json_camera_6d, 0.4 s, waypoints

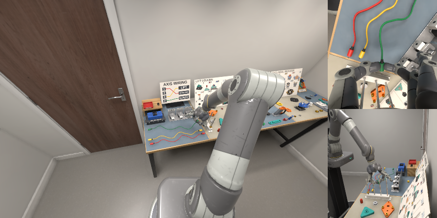R 281 106 932, -7 55 83, -63 -67 40, 6, tips 0 -16 158, 30 100 175, 0 13 160, -30 100 175. Camera 1654, 0 -71 -71
{"arm": {"position": [0.281, 0.106, 0.932], "rotation": [-0.777, 0.494, -0.390, -0.626, -0.672, 0.396], "gripper": 0.006, "thumb": [0.000, -0.016, 0.158], "index": [0.030, 0.100, 0.175], "middle": [0.000, 0.013, 0.160], "ring": [-0.030, 0.100, 0.175]}}

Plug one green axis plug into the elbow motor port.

{"arm": {"position": [0.273, 0.108, 0.942], "rotation": [-0.372, 0.694, -0.617, -0.898, -0.437, 0.050], "gripper": 0.000, "thumb": [0.000, -0.002, 0.149], "index": [0.030, 0.100, 0.175], "middle": [0.000, -0.009, 0.146], "ring": [-0.030, 0.100, 0.175]}}
